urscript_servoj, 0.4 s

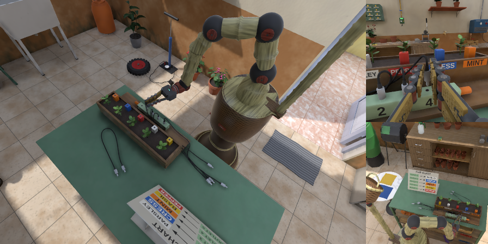R joints 61 21 74 76 123 85 7, 503 -378 104, 100 -7 0, -7 -100 1, 13. Torso joints 307. Base. Camera 849 184 920, -43 -34 -84, -73 68 9
servoj([1.0701, 0.3637, 1.2893, 1.3318, 2.1399, 1.4902, 0.1218])
rq_move(231)
set_torso([0.307])
set_base([0.000, 0.000, 0.0000])

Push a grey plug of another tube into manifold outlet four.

servoj([1.0674, 0.3783, 1.2904, 1.3217, 2.1437, 1.4888, 0.1175])
rq_move(255)
